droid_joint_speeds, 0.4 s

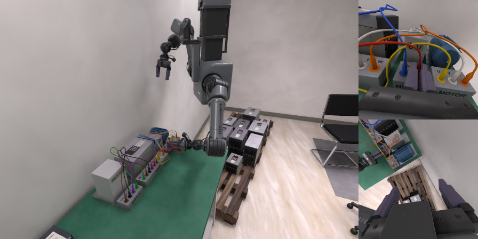R joints 0 141 46 138 -53 48 146, 312 -185 482, 18 5 -98, 61 -79 7, 94. L joints 22 50 -113 115 67 -5 -152, 305 102 65, 83 -53 -20, -53 -84 1, 10. Torso joints 512. Base. Camera 417 1217 817, -14 -88 -45, -99 17 -2

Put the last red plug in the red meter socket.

[-0.01, 0.00, 0.00, 0.01, 0.01, -0.01, 0.01, 0.00, 0.03, 0.05, -0.08, 0.10, 0.05, 0.01, -0.05, 0.73, 0.004, 0.000, 0.000, 0.000]
